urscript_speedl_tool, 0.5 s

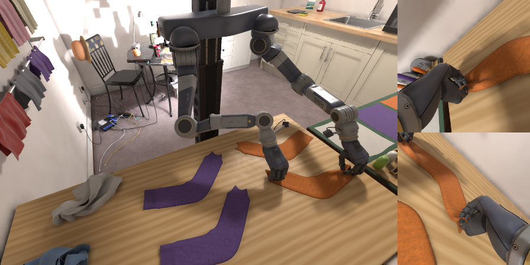R 299 654 459, 1 100 -2, 42 -2 -91, 1, tips 16 44 120, 21 59 124, 4 61 124, -12 60 122, -28 62 109. L 592 654 470, 2 100 -3, -42 3 91, 0, tips 16 -44 120, 21 -58 124, 4 -61 124, -12 -60 122, -28 -62 109. Base. Camera 1449, -2 67 74, 100 3 0

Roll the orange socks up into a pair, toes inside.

speedl(in_tool([0.000, 0.000, 0.000, 0.00, 0.00, 0.00]), a=5) # right
rq_move(255) # right
set_thumb([0.004, 0.032, -0.016]) # right
set_index([-0.001, -0.020, -0.008]) # right
set_middle([0.000, -0.014, -0.004]) # right
set_ring([0.000, -0.007, 0.000]) # right
set_little([0.001, -0.007, 0.000]) # right
speedl(in_tool([0.001, 0.000, 0.002, 0.00, 0.00, 0.00]), a=5) # left
rq_move(255) # left
set_thumb([0.003, -0.028, -0.014]) # left
set_index([-0.001, 0.018, -0.007]) # left
set_middle([0.000, 0.012, -0.003]) # left
set_ring([0.000, 0.010, 0.000]) # left
set_little([0.000, 0.007, 0.000]) # left
set_base([0.000, 0.000, 0.000])
